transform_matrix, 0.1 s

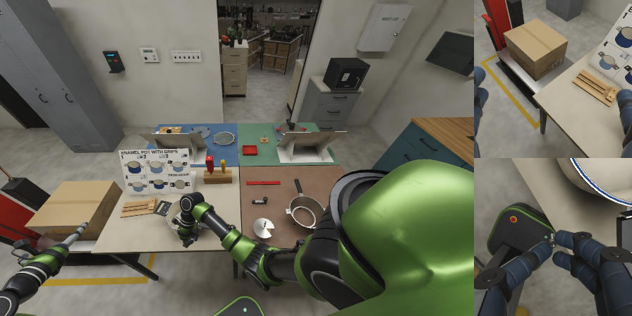R 464 -6 1008, -1 0 -100, 60 -80 0, 0, tips 0 -9 146, 12 10 147, -12 6 146. L 563 368 1264, 82 22 -53, 25 -97 0, 126, tips 0 75 145, 12 -74 147, -12 -74 147. Base. Camera 105 -38 1848, 61 -35 -71, -50 -87 0
right matrix: 0.800 0.600 -0.006 0.464 0.600 -0.800 -0.002 -0.006 -0.006 -0.002 -1.000 1.008; gripper: 0.000; thumb: 0.000 -0.009 0.146; index: 0.012 0.010 0.147; middle: -0.012 0.006 0.146
left matrix: 0.513 0.255 0.820 0.563 0.136 -0.967 0.216 0.368 0.848 0.001 -0.531 1.264; gripper: 0.126; thumb: 0.000 0.075 0.145; index: 0.012 -0.074 0.147; middle: -0.012 -0.074 0.147
base: 0.000 0.000 0.000

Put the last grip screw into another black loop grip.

right matrix: 0.825 0.565 -0.003 0.464 0.565 -0.825 -0.015 -0.014 -0.011 0.011 -1.000 1.012; thumb: 0.000 -0.007 0.145; index: 0.012 0.006 0.146
left matrix: 0.513 0.255 0.820 0.562 0.136 -0.967 0.215 0.367 0.847 0.001 -0.531 1.265
